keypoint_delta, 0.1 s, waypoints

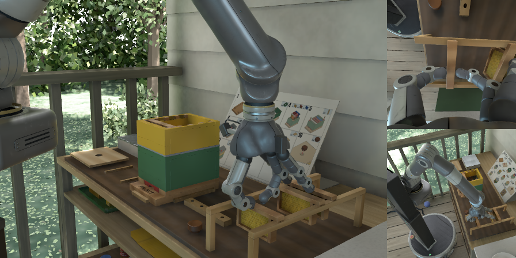R 128 326 743, 2 100 2, 80 -3 60, 18, tips 0 -22 158, 30 125 157, 0 20 160, -30 125 157. Base. Camera 445, 0 23 97, 100 0 0

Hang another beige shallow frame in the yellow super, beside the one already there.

R499502500505500502497500496t500500500i500500500m500499500r500500500 B500500500
